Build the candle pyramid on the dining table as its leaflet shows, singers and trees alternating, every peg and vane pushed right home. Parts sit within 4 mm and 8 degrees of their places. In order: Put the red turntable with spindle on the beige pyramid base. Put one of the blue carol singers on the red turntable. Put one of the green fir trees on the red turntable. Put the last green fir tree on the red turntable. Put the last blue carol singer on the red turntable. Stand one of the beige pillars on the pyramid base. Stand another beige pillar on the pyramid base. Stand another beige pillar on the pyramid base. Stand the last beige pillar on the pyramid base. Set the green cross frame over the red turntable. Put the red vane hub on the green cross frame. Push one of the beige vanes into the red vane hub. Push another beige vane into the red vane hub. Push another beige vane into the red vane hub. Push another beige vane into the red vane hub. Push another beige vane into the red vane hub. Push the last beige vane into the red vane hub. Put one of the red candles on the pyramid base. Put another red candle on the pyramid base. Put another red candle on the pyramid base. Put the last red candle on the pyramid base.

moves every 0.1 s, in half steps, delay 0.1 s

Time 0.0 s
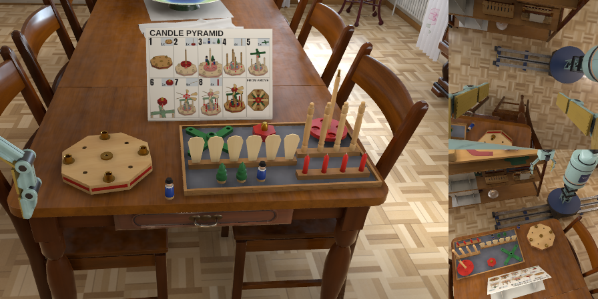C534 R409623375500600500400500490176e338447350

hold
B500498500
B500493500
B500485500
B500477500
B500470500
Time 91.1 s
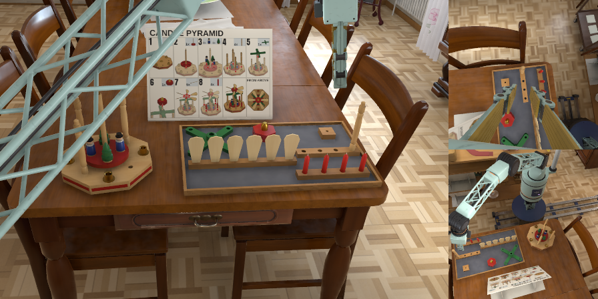C534 R593634530518598496485499401040e501549445

R562546499
R533538500
R510520503
hold
hold
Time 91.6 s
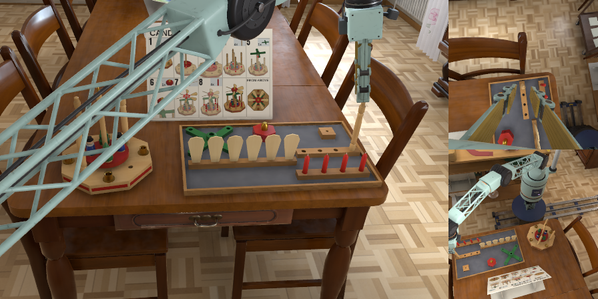C534 R604642530519598497485500401040e507559446

hold
R503512500500500497500
R507524498
R511542499
R511552499
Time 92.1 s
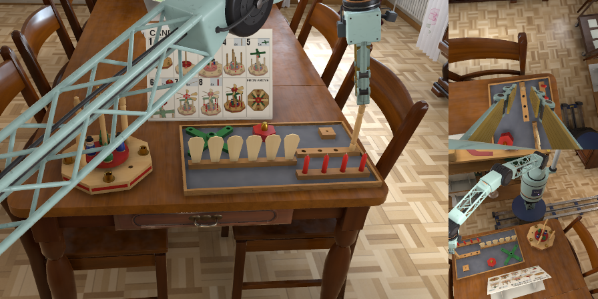C534 R605645530521598497485500401040e507559447

R511554499
R510544500
R508532499
R506524499
hold
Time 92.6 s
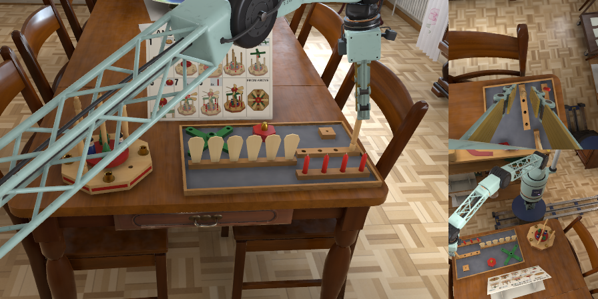C534 R607657530521598496485499401040e509563447

hold
hold
R500500500501500498468
hold
hold
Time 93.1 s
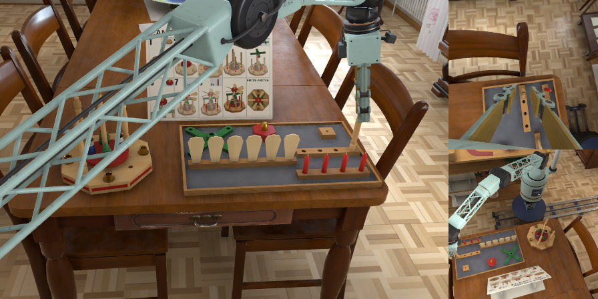C534 R608658530522598497485500401036e509562447

hold
hold
hold
hold
hold
R500484500
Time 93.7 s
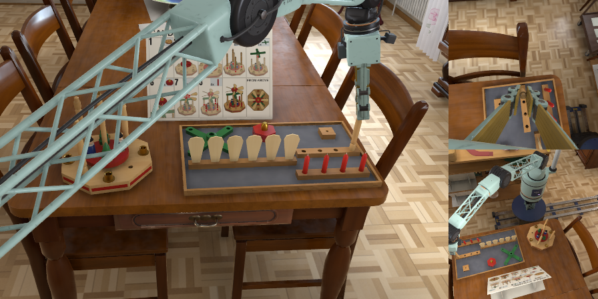C534 R608658530522598497485500401016e509562447

R497464500
R490440500
R480432497
R452432493499502502500
R425436492499504502500
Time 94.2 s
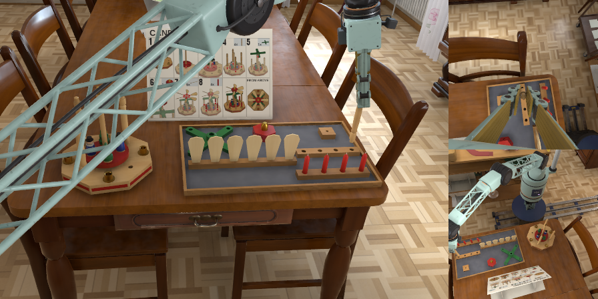C534 R603644529522598497485501401016e505552445

R401444490499506502500
R384450485499510502500
R374456482498514503500
R367462478498518503500
R364468479496520505500
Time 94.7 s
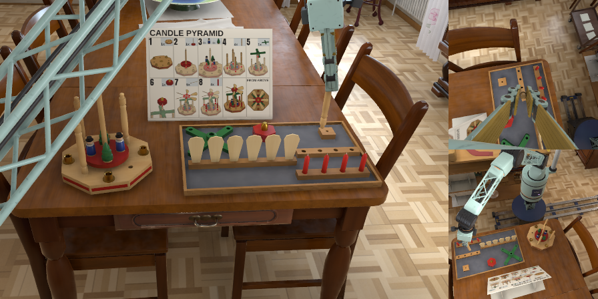C534 R573632525524597496475502403016e483521437

R362472475496522505500
R362474475498522506500
R360478473497522508500
R361482476497520508500
R363486476495520506500
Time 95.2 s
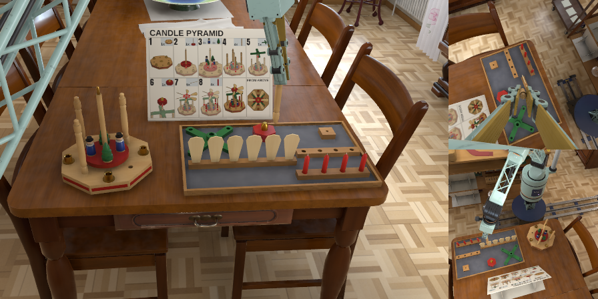C534 R541626518523597493460503408016e465504431

R362490472496522505500
R359494472496522505500
R359498472498522506500
R360502473498520506500
R363508470498520506500
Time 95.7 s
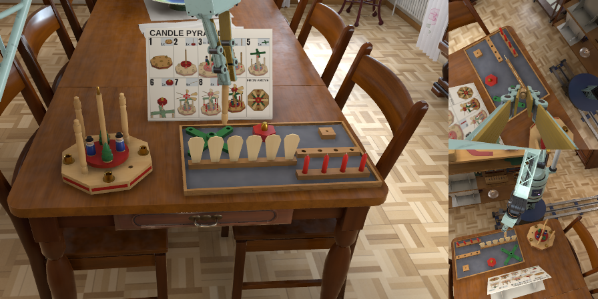C534 R502625509521597489443503418016e442489422

R363516470495522506500
R364524471495520506500
R366532473498518506500
R367542471498514506500
R374556472498510506500
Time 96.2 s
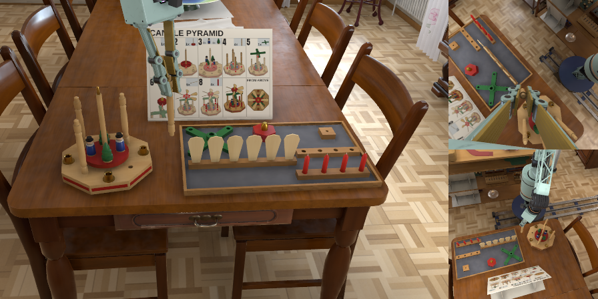C534 R470631502519597486431503427016e429484419

R388568477
R411572480
R439566487
R468552495
R489532501
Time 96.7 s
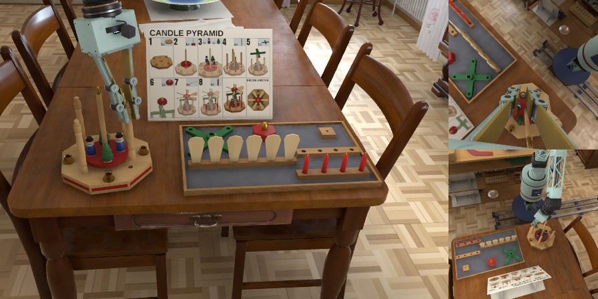C534 R446648495518597484429501429016e418485423

R499514502
hold
hold
R499504502501500498500
R499508502
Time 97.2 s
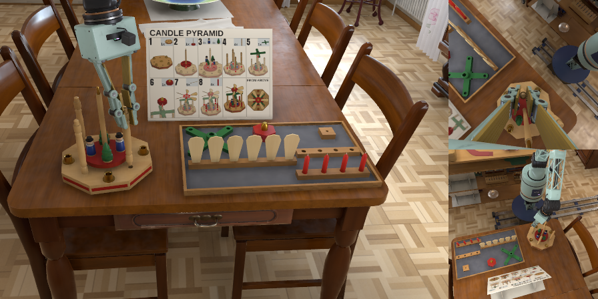C534 R446650496516598485429500430016e419486424

R499514502503500500500
R500516500
R500518500
R500518503
R500516503
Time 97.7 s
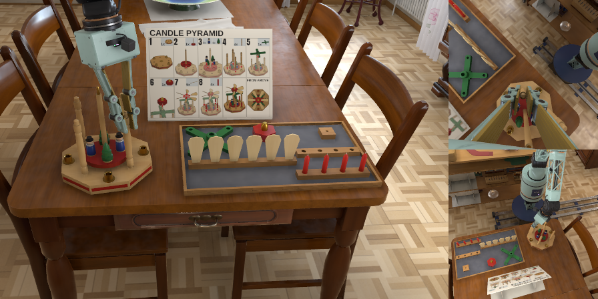C534 R446654496516598485429501430016e419487426

R500510500
R500504500
hold
hold
R500500500
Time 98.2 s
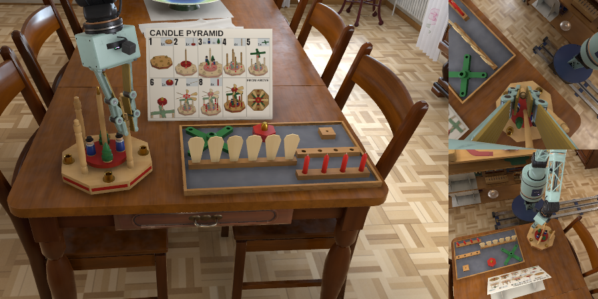C534 R446655496516598485429501430016e419488427

hold
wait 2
R500502500500500500518
hold
R500504500
hold
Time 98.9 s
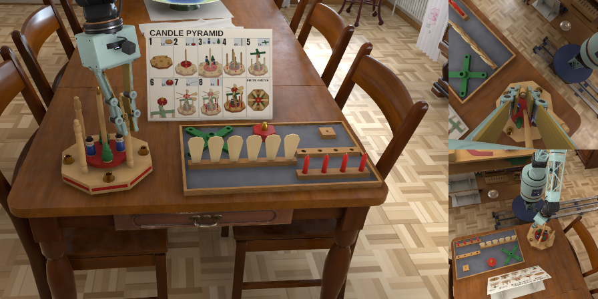C534 R446655496516598485429501430023e419488427

hold
hold
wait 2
R498484503
R495464506
R491442508
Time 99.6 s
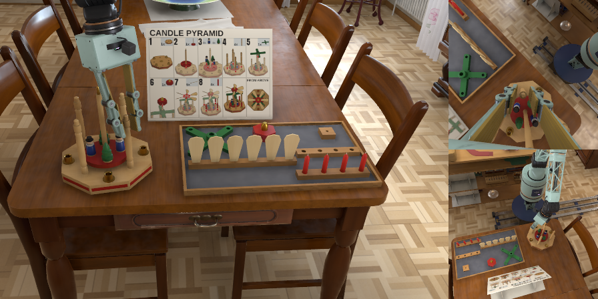C534 R446655496516598485429501430034e419488427

R490434510
R496438515500502500500
R510448523500504500520
R536466541500508500500
R562482557503514502500
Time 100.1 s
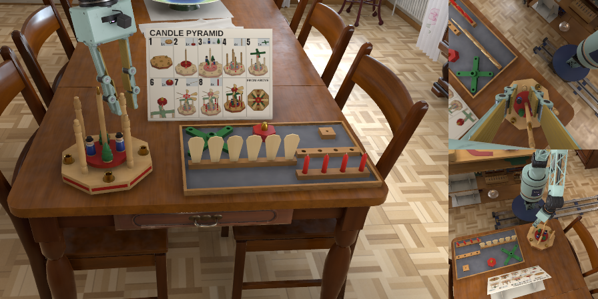C534 R445640499516598486428502430034e418483420

R581510565505522504500
R590532564508528503500
R591550562510530503500
R589558558512530504500
R589564555513530503500
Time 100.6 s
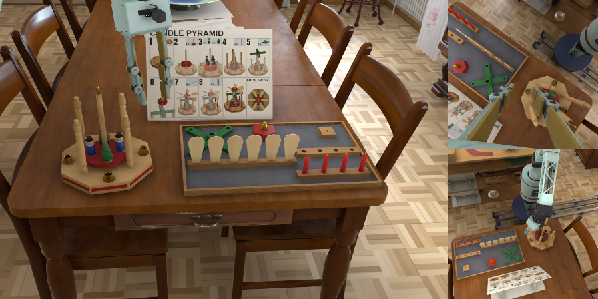C534 R464642515510599487416501446054e430492431

R586566553513530503500
R584568552514532501500
R585572550514532501500
R583574550514530501500
R580578548513528503500
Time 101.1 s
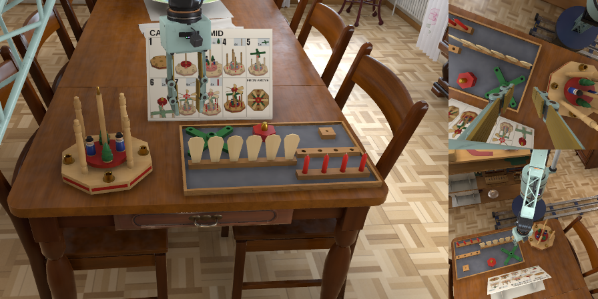C534 R487660530502600494403500474054e450511446

R567580541510522500500
R552578531508514499500
R532562520507508498500
R517542508
R504520501
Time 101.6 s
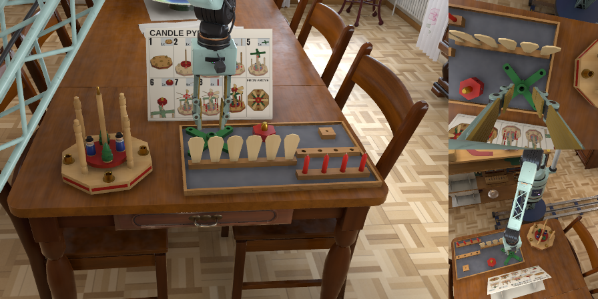C534 R500678539499600498401499489054e460524454

hold
hold
hold
R500508500503500500500
R499516502
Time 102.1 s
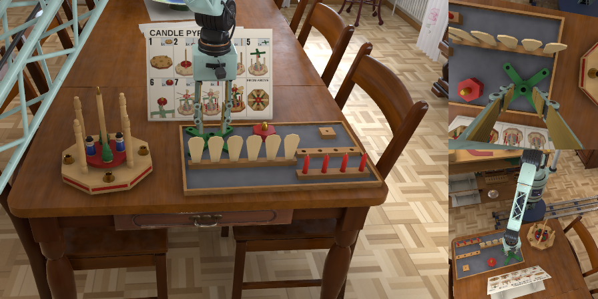C534 R500680539500600500401500488054e460524454

R500526500
R498528499
R498524499
R500516500
R500508500
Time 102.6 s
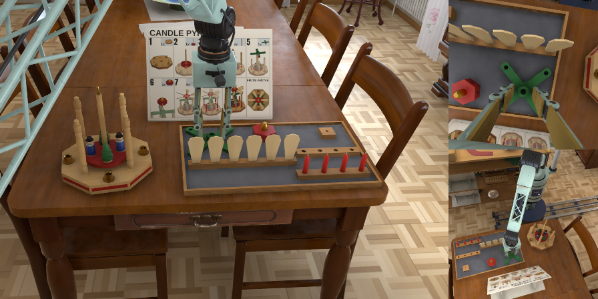C534 R500685539500600501401500488054e461526456

hold
R500500500501500498466
R500500500
hold
hold
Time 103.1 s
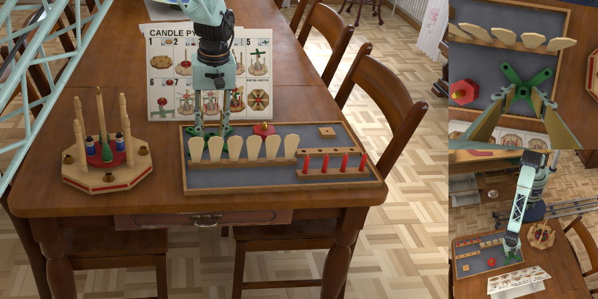C534 R500686539501600501401501488034e461526456

hold
hold
hold
hold
R500484500
R497464498
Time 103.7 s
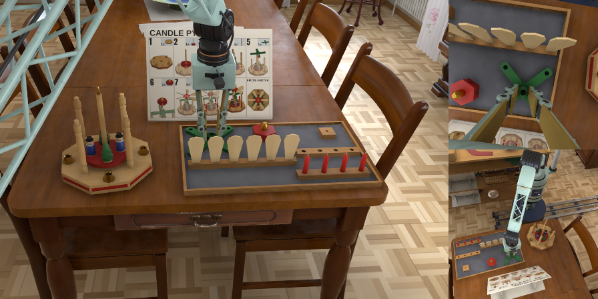C534 R500685539501600501401501488030e461526455

R483434492
R466416485499500502500
R446406478499498502500
R434408473499496502500
R427412470497494500500
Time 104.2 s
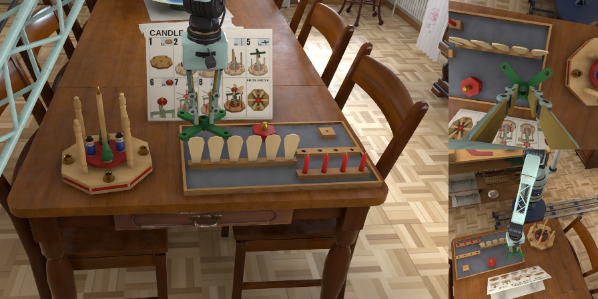C534 R492667535501600503401501488030e455514448

R424414467496494502500
R421418468496494502500
R421416465496494502500
R419418467496494502500
R419420467496494502500
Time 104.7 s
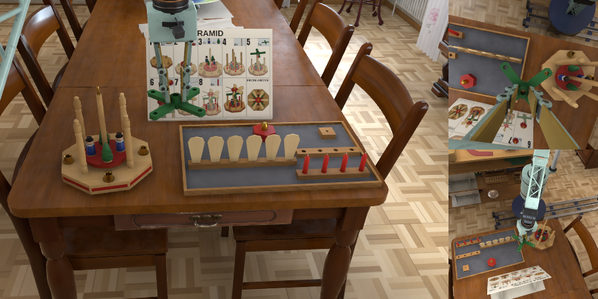C534 R470643526502600503402503482030e437493430

R418422465495492503500
R418424465498492503500
R413428464498494503500
R409430463496494502500
R406440461
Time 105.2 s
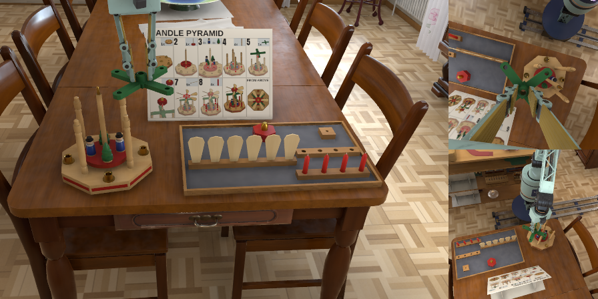C534 R451626517502600503403503477030e426483417

R404454460496496502500
R410482462
R422508469
R449526480
R476526489
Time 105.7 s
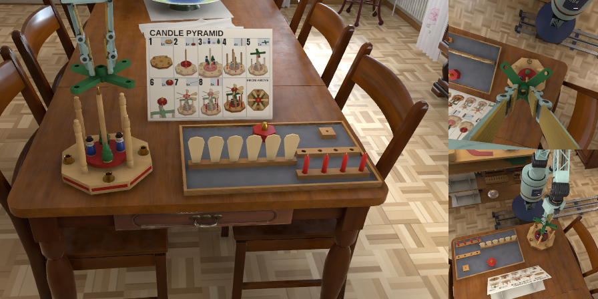C534 R429620507503600502403504474030e414475405

R494520498
R498508499499500504500
hold
R500498500
hold
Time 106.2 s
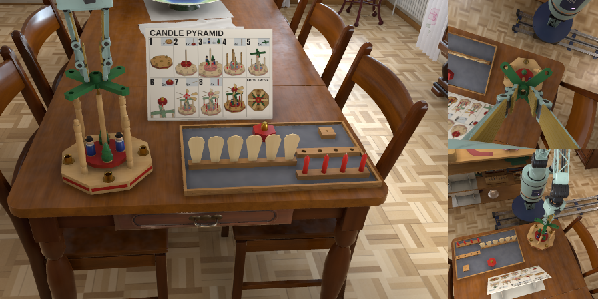C534 R427623507501600501403501474030e414476406

R500504500
R502510501
R502518501
R500526500
R500538500
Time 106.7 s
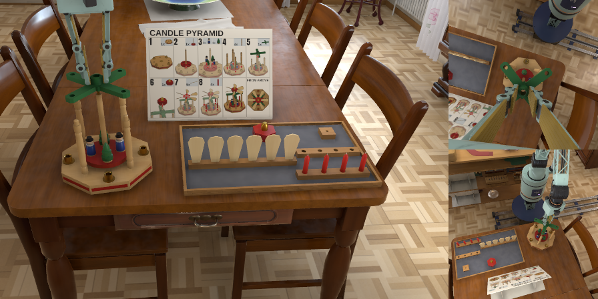C534 R427626507501600501403501474030e414476408

R500548500
R500552500
R500548500
R500542500
R500534500
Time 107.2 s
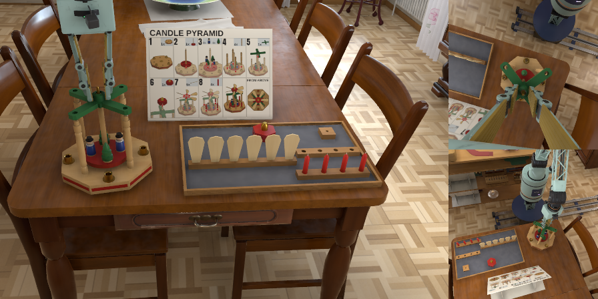C534 R427639507501600501403501474030e415480415

R500522500
R500512500
R500506500
hold
hold
R500500500
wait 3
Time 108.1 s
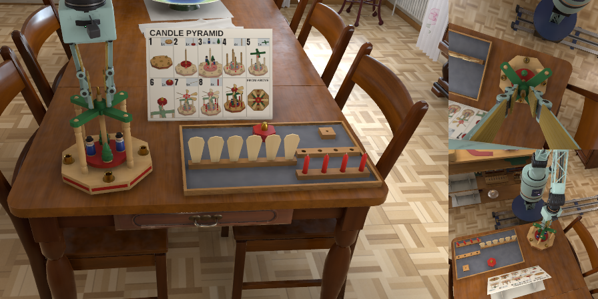C534 R427642507501600501403501474030e415481417

R500500500500500500517
hold
hold
hold
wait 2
R500484500
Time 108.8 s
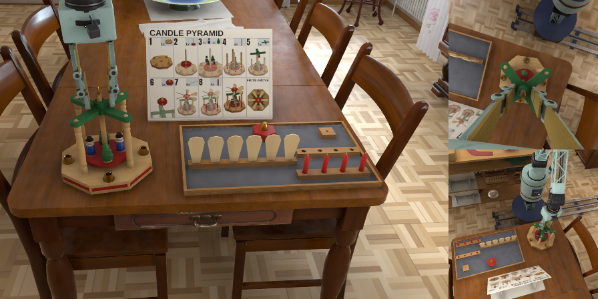C534 R427642507501600501403501474048e415481417

R500466500
R498442499
R500428500
R512428504
R528440510
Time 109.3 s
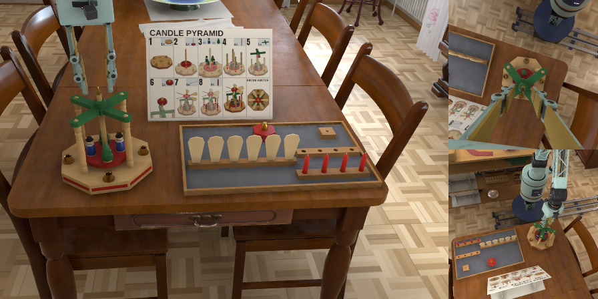C534 R428628507501600502403501474047e414477409

R558462523
R588480531497502500540
R606504541497502500540
R610520541500502500540
R609532540501504498531
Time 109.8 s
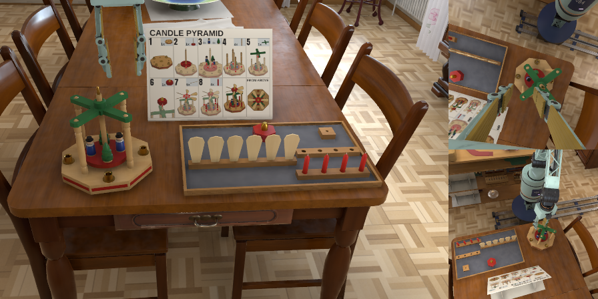C534 R449624515500600500403500475073e424481415

R608540537501506498500
R607544539500506497500
R607546539501506496500
R604548539
R604550536502504497500
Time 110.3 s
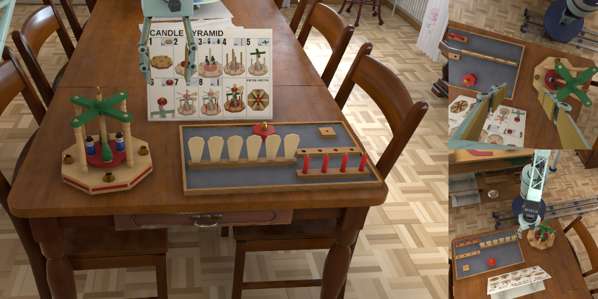C534 R473633525499600499402499479090e437490427

R605550538502506497500
R605552538502506497500
R605552538504506495500
R604552536
R604550536504504495500
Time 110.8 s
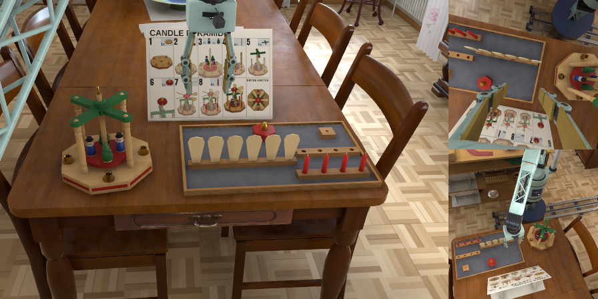C534 R499645534499600499401498484090e453506439

R604552536502506497500
R603554538504506498500
R603556538
R602558535504502495500
R598562534504502495500
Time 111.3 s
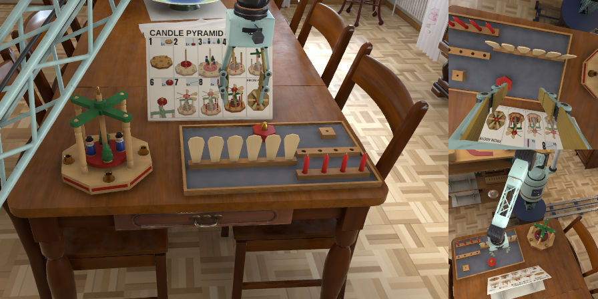C534 R528659545498600499401498487090e473530452

R584566529
R568568523
R542560515
R519544508
R506522502
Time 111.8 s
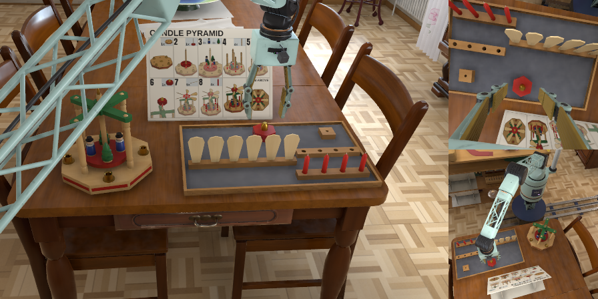C534 R542673551499600500401499488090e483547458

hold
hold
hold
R498510499500502500500
R500522497
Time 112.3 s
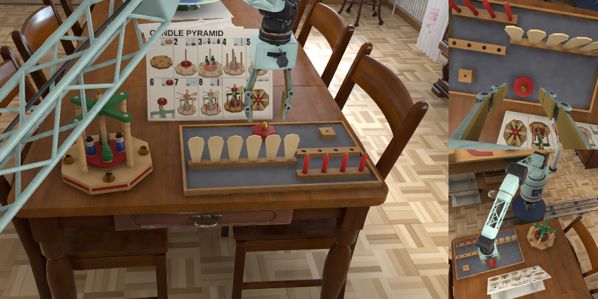C534 R542675551500600501401500488090e483546458

R500540497498502499500
R500550500
R499550502
R500542500
R500530500
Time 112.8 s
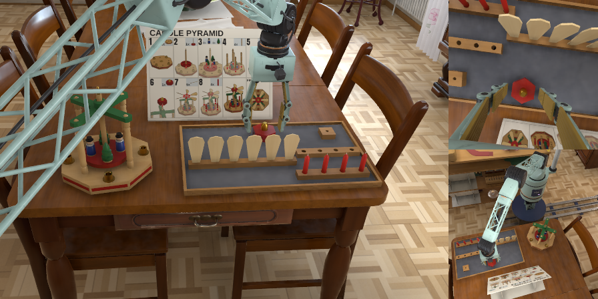C534 R542685550500600499401500489090e484551460

R500522500
R500510500
R500502500
hold
R500500500500500500464
hold
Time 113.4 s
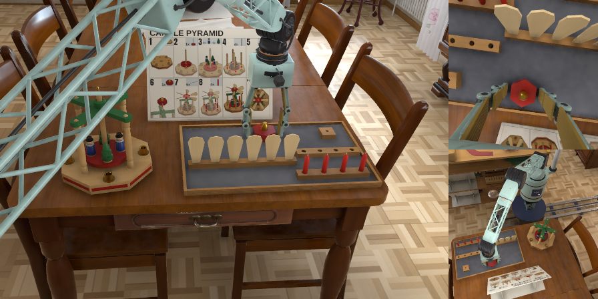C534 R542689550500600500401500489090e484553461

hold
hold
hold
hold
hold
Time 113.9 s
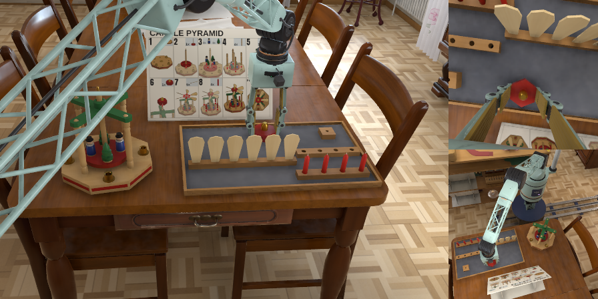C534 R542689550500600500401500489065e484553461

hold
R500484500
R496464499
R476438491500502500500
R452426483500506500500
R430420475500510500500
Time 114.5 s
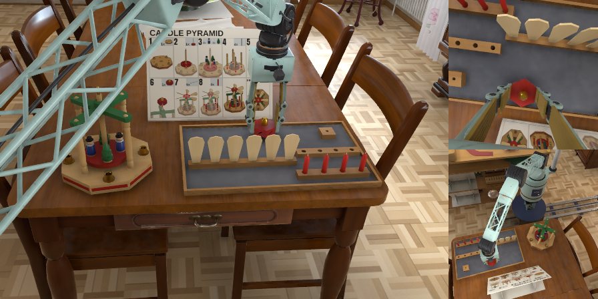C534 R540683550500600500401500490065e483548459

R416426471499514502500
R408434468496520502500
R405436468495524503500
R404438467496524505500
R405440468496524505500
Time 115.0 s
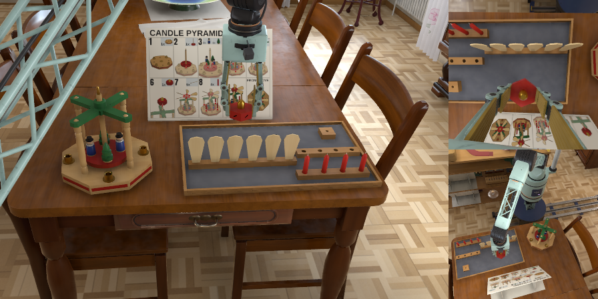C534 R517663541502600502400502507065e464519448

R405440465496526505500
R405440465495526503500
R403440464498526503500
R404442467498526503500
R404442467496526505500
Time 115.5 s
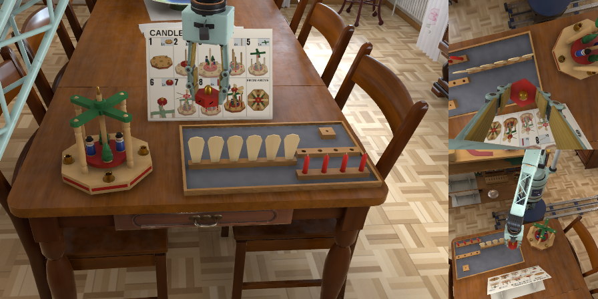C534 R492647532502600502405501530065e448501436

R404442467495524503500
R405442465495524503500
R402442466498526503500
R403444464498526503500
R401446464496526505500
